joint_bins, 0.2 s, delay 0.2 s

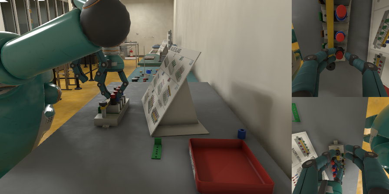R joints 122 64 -50 133 124 -102 -59, 302 -113 187, 0 1 -100, -95 30 0, 23, tips 0 -21 145, 12 20 147, -12 20 147. L joints 130 42 -79 111 108 -85 -101, 379 -24 102, 0 -1 -100, 95 -31 0, 21, tips 0 19 145, 12 -18 147, -12 -18 147. Torso joints 388. Base. Camera 321 -855 317, 21 94 -27, 98 -22 -2

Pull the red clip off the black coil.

128 128 128 128 128 128 128 48 128 128 128 128 128 128 128 128 128 128 128 128 128 128 128 128 27 128 124 128 128 132 128 128 132 128 128 128 128 128
